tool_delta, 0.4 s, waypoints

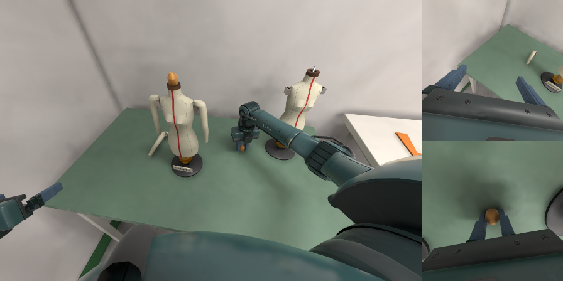R 143 568 520, 0 100 1, 98 0 19, 27. L -441 374 192, -22 57 79, 96 -1 27, 110. Base. Head -21 45. Camera 1301, 0 71 71, 100 0 0

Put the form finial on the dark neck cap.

R481496348494495470489 L500500500 B500500500
